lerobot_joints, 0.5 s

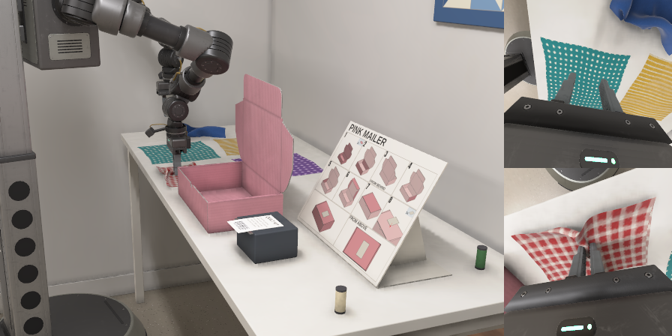R joints 70 19 -121 103 -57 -27 7, 375 -156 796, 0 0 -100, 26 97 0, 9. L joints 86 22 -115 91 -63 -4 56, 523 191 913, 0 0 -100, 97 -22 0, 44. Torso joints 856. Base. Camera -464 -1983 1412, 50 81 -29, 85 -52 1
{"right_j1.pos": 70.1, "right_j2.pos": 18.9, "right_j3.pos": -121.1, "right_j4.pos": 103.4, "right_j5.pos": -56.7, "right_j6.pos": -26.7, "right_j7.pos": 6.5, "right_grip.pos": 9, "left_j1.pos": 86.4, "left_j2.pos": 22.2, "left_j3.pos": -115.4, "left_j4.pos": 91.2, "left_j5.pos": -63.3, "left_j6.pos": -4.2, "left_j7.pos": 55.9, "left_grip.pos": 40, "t1.pos": 856.1, "forward.pos": 0.0, "left.pos": 0.0, "turn_left.pos": 0.0}

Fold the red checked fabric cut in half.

{"right_j1.pos": 76.5, "right_j2.pos": 20.5, "right_j3.pos": -118.2, "right_j4.pos": 112.6, "right_j5.pos": -63.2, "right_j6.pos": -23.8, "right_j7.pos": 14.3, "right_grip.pos": 6, "left_j1.pos": 86.4, "left_j2.pos": 22.2, "left_j3.pos": -115.4, "left_j4.pos": 91.2, "left_j5.pos": -63.3, "left_j6.pos": -4.2, "left_j7.pos": 55.9, "left_grip.pos": 41, "t1.pos": 856.3, "forward.pos": 0.0, "left.pos": 0.0, "turn_left.pos": 0.0}
